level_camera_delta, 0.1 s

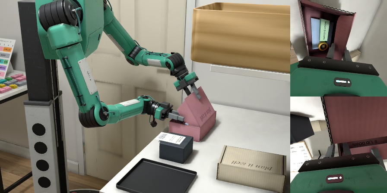R 180 645 1499, 90 13 -42, 42 3 91, 26. L 251 588 1601, 51 82 -27, 72 -58 -38, 25. Base. Camera 749, 0 34 94, 100 -1 0

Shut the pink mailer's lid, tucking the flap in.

R470496515500500500499 L500500500500500500499 B500500500
